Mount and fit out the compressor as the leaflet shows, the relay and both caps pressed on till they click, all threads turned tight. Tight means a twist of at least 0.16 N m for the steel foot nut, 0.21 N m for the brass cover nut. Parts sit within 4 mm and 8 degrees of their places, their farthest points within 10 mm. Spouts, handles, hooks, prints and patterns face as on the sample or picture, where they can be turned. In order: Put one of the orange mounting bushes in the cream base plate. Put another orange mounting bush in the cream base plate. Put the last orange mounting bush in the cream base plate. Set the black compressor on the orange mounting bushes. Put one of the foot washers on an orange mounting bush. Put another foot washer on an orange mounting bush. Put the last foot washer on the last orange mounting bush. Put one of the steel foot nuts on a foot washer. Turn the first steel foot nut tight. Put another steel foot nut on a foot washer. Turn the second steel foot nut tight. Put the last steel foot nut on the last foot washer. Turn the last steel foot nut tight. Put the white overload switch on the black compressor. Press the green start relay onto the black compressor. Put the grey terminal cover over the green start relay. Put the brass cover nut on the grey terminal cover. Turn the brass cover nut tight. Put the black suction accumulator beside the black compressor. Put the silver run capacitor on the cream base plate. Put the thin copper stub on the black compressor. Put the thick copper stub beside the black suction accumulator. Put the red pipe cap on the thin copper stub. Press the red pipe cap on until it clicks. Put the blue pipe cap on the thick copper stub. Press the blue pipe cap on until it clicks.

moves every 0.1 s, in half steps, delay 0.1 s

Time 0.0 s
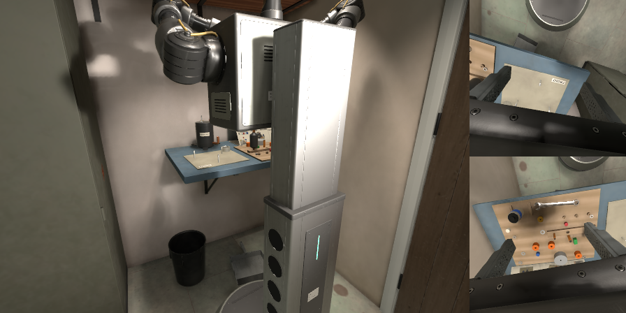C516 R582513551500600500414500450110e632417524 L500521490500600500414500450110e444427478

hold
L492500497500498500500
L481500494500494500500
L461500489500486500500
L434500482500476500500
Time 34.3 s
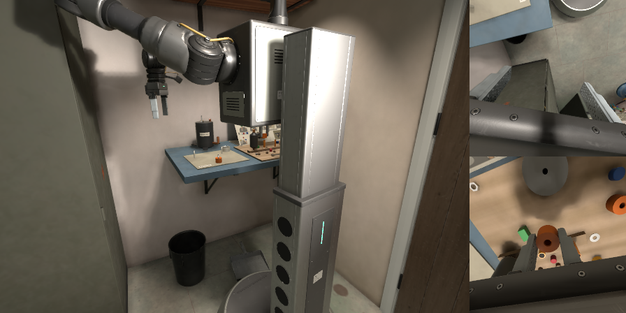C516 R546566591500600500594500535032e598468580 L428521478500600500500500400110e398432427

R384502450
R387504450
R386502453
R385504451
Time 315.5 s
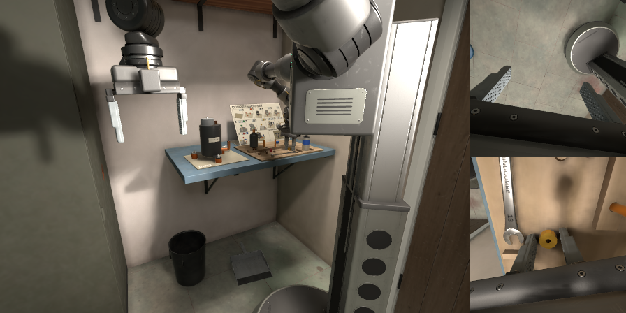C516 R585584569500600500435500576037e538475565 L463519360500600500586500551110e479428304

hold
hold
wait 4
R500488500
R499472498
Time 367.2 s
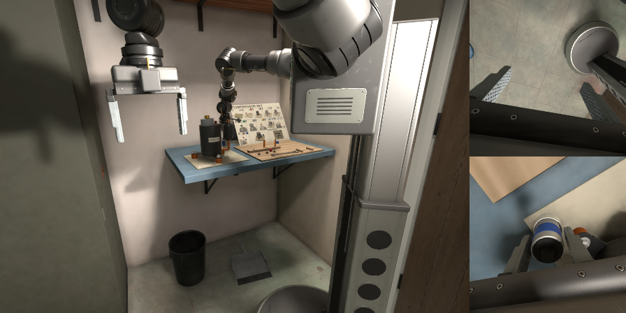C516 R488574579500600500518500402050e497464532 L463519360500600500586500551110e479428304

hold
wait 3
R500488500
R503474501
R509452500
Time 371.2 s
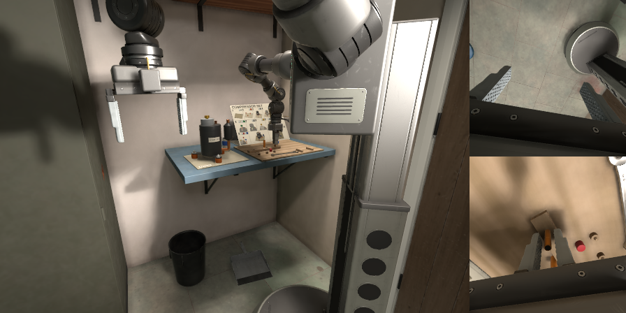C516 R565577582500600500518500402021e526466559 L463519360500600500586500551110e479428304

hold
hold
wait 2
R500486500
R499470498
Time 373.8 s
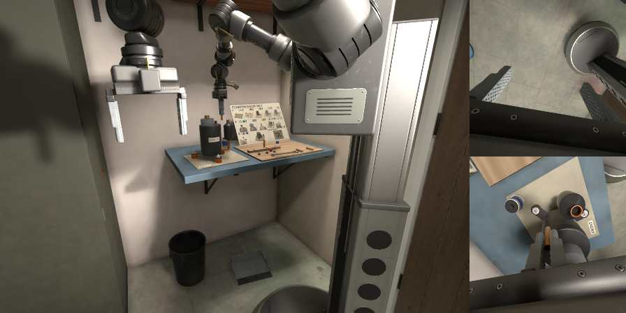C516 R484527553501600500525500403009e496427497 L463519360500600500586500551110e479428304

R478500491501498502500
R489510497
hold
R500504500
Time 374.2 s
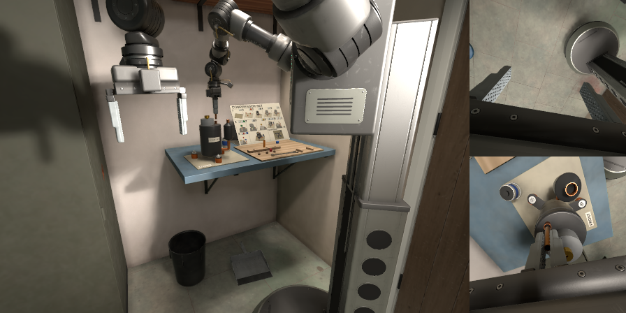C516 R478526550500600500526500404009e495428496 L463519360500600500586500551110e479428304

hold
hold
R501504502
R501510502
R500514500
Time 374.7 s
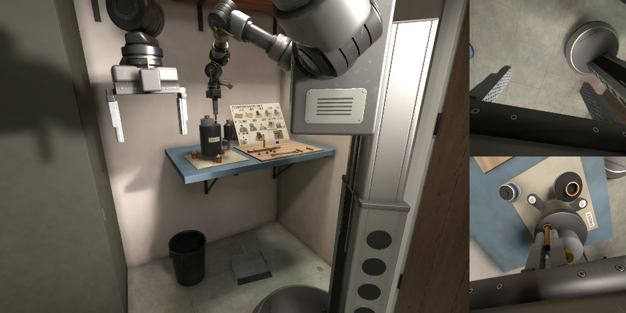C516 R478527551500600500526500404009e495428496 L463519360500600500586500551110e479428304

R500514500
R500516500
R502518499
R500518500
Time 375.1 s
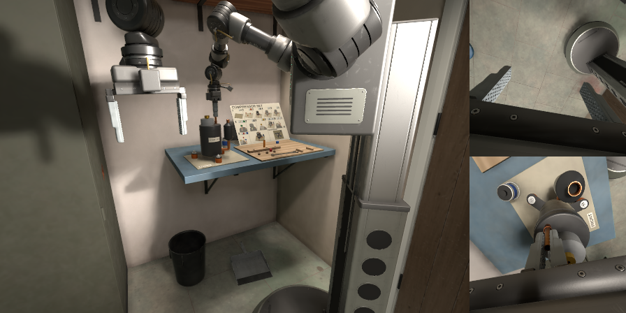C516 R477530551499600500526500404009e494430496 L463519360500600500586500551110e479428304

R500516500
hold
hold
hold
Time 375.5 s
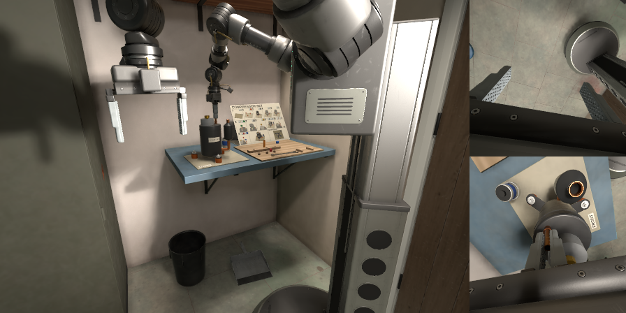C516 R477532550499600501526501404009e493431497 L463519360500600501586500551110e479428304

R501508502499500498510
R503508501499500498508
hold
hold
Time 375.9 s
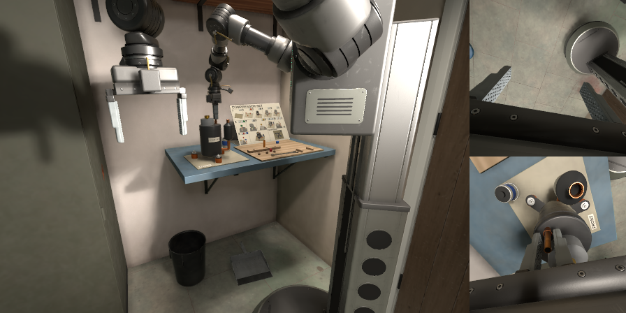C516 R478533551500600500526500404017e493432497 L463519360500600500586500551110e479428304

R500498500
hold
hold
hold
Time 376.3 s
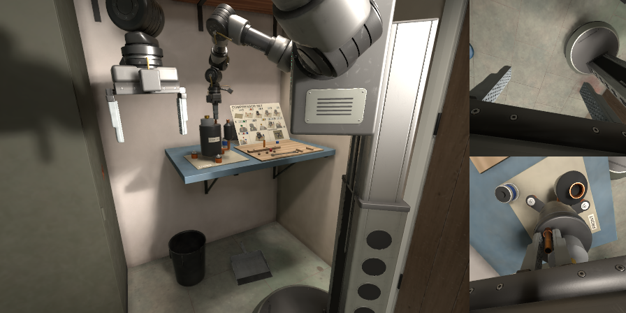C516 R478532551500600500526500404017e493432497 L463519360500600500586500551110e479428304

hold
R500486500
R500470500
R505448502
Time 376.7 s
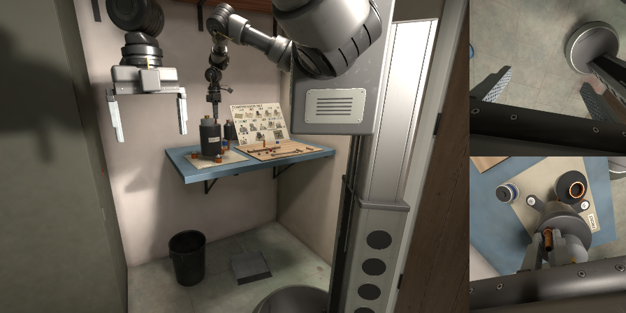C516 R478532551500600500526500404017e493432497 L463519360500600500586500551110e479428304

R513438503500500500507
R525446510
R538470517500498500500
R558504524
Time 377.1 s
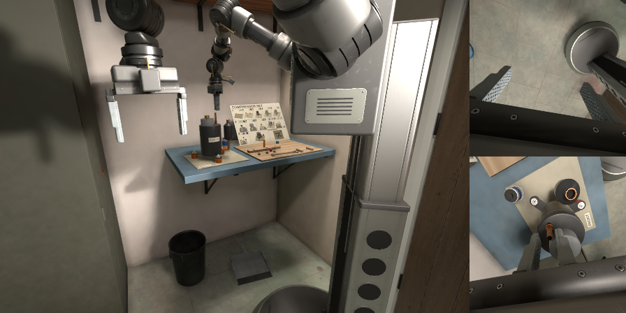C516 R481520552500600500526500404024e497425496 L463519360500600501586500551110e479428304

R573534532498498501500
R589558537500496500500
R595570541500496500500
R600574541
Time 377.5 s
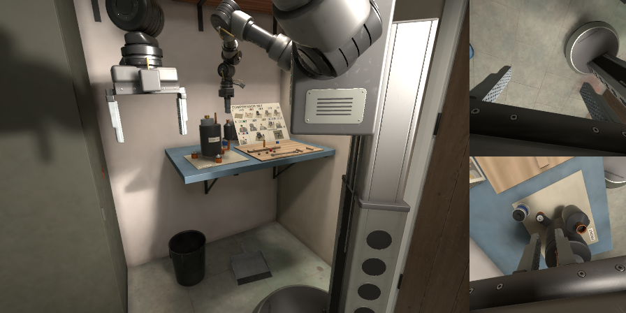C516 R496528558500600500529500404024e497426502 L463519360500600500586500551110e479428304

R600572541500498500500e506542578
R599572539500496500500e514546583
R599572539e520550587
R600574541502496499500
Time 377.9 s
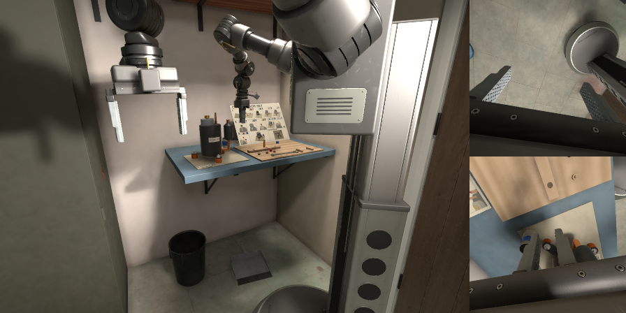C516 R516543567499600500531500405024e498436517 L463519360500600501586500551110e479428304

R600574541502496499500
R594570539
R588564536500498500500
R574554530500496500500
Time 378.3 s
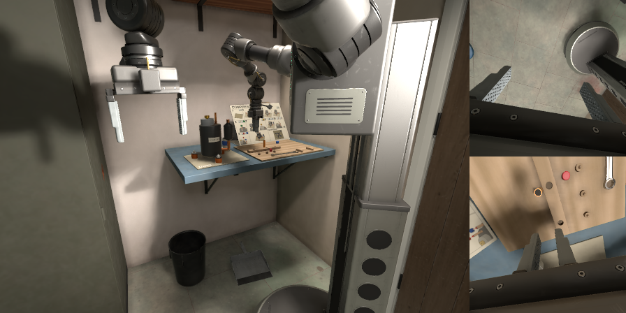C516 R536558575500600500533500406024e505448535 L463519360500600501586500551110e479428304

R559544523
R540528516
R522516509
R510506502
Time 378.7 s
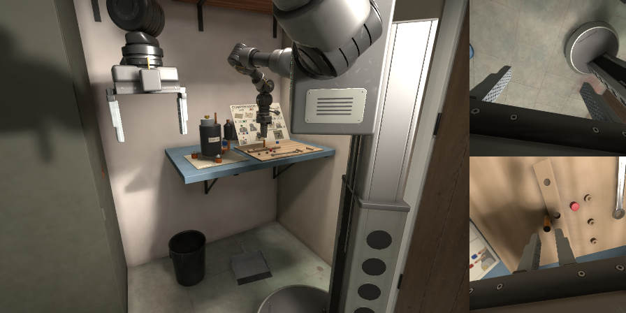C516 R547565579500600500534500406024e512457546 L463519360500600500586500551110e479428304

R503502501
R500500500
hold
hold
R500512500
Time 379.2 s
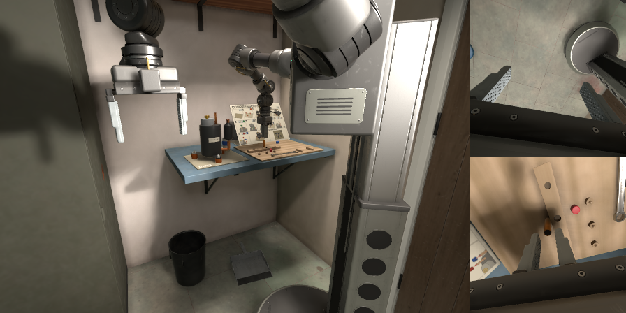C516 R548566580500600500534500406024e513458547 L463519360500600500586500551110e479428304

R500526500
R500540500
R501546502
R500540500
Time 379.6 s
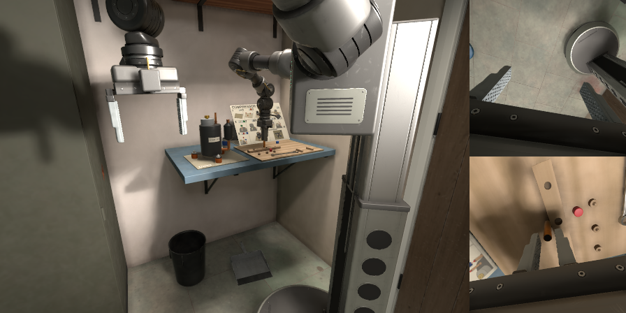C516 R548572579500600500534500406024e513462548 L463519360500600500586500551110e479428304

R500528500
hold
hold
R500500500
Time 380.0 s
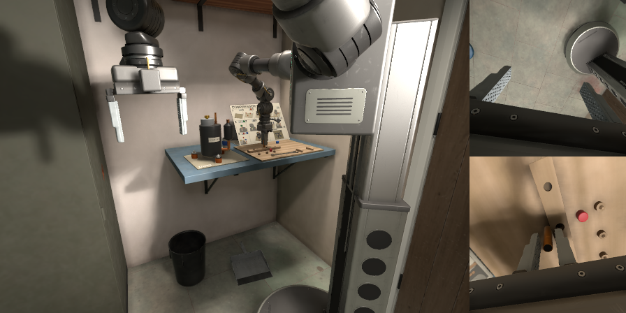C516 R548577580500600500534500406024e513467550 L463519360500600500586500551110e479428304

R500500500500500500476
hold
hold
hold
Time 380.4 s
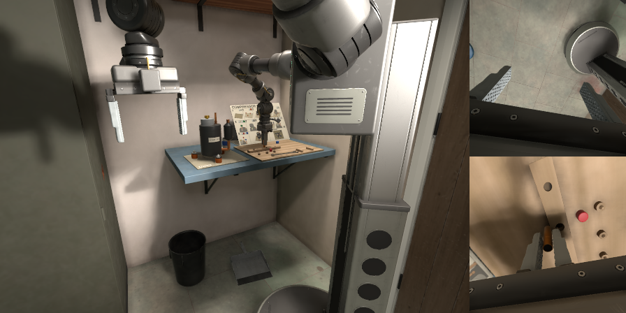C516 R548577580500600500534500406013e513467550 L463519360500600500586500551110e479428304

hold
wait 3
R500488500
R499474498
R493454495
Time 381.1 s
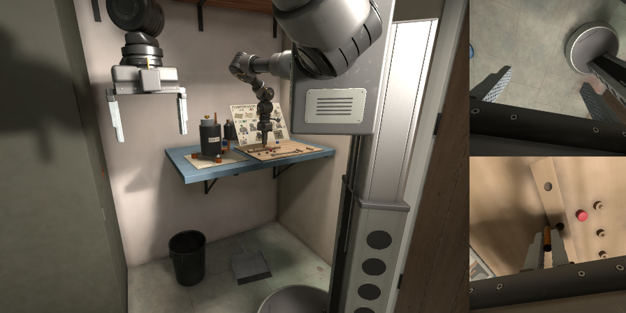C516 R548576580500600500534500406012e513466549 L463519360500600500586500551110e479428304

R487440489
R468432478
R449434463
R431432453
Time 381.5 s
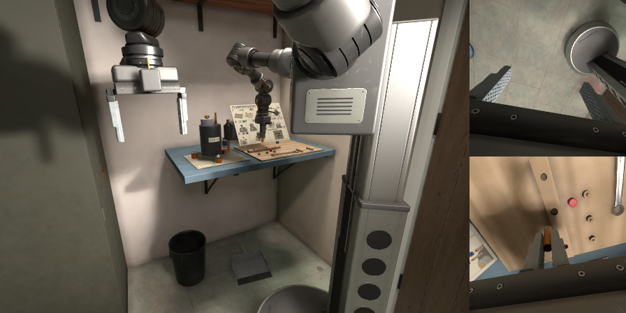C516 R543564577499600500534500406012e510457545 L463519360500600500586500551110e479428304

R422428445
R419424443e460428406
R421424442e468428402
R421424444e476434400
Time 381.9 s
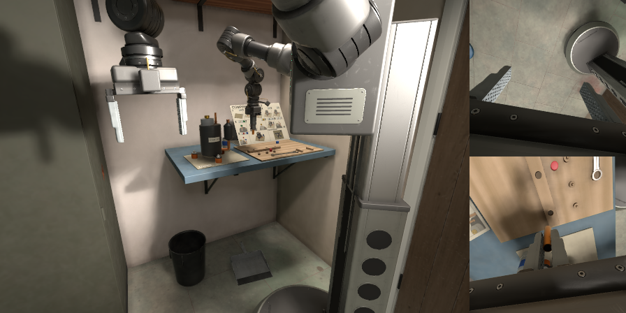C516 R528549566500600500534500406012e501443528 L462519360500600500586500551110e479428304

R421426444e479442398
R420426445e488444398
R420426445e497446403
R425430446e503452411
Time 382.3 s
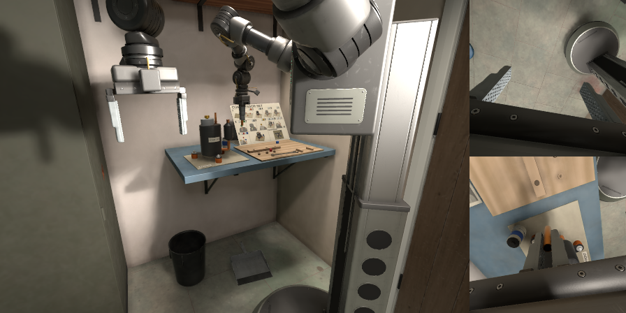C516 R511534554500600500534500406012e497431507 L463519360500600500586500551110e479428304

R432436452
R443448460
R455462469
R467486479
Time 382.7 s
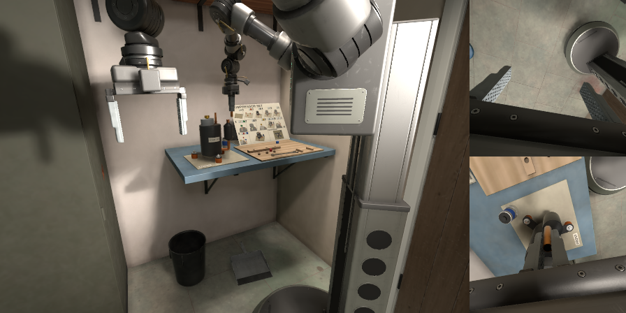C516 R499521545500600500534500406012e498423490 L463519360500600500586500551110e479428304

R477508485
R489520492
R496520497
R500512500
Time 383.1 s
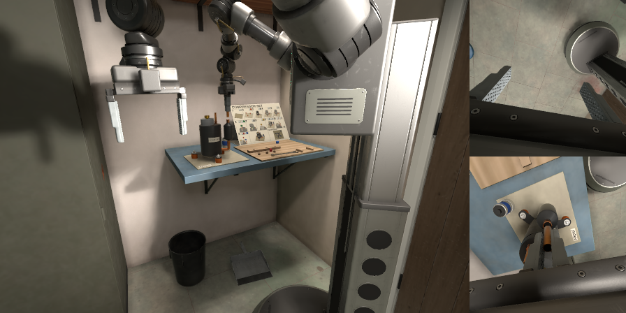C516 R494523542500600500534500406012e497423486 L463519360500600500586500551110e479428304

hold
hold
R501506502
R499510503
R498514501
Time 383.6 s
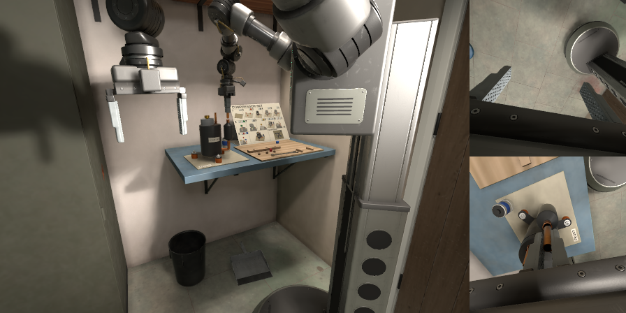C516 R494524542500600500534500406012e496424487 L463519360500600500586500551110e479428304

R498514501
R500516500
R502518499
R502518499
